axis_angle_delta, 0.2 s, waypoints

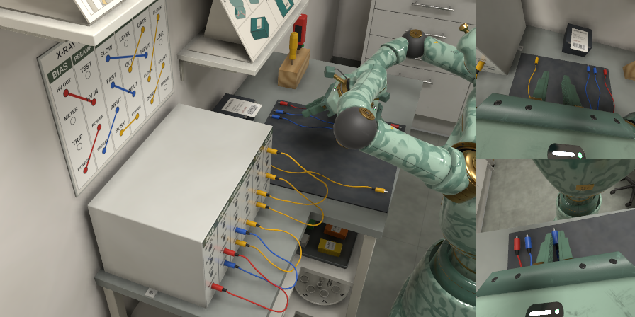R 382 -68 877, -70 -18 -69, -25 97 1, 12. L 572 146 1028, 75 14 -64, 18 -98 -1, 26. Base. Camera 65 1293 1891, 42 -64 -65, -84 -55 0

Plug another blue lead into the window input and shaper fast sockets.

right position: 0.3 0.0 1.1; rotation: 0.25 -0.73 0.63 12.6; gripper: 0.0
left position: 0.0 0.0 0.0
base: 0.0 0.0 0.0
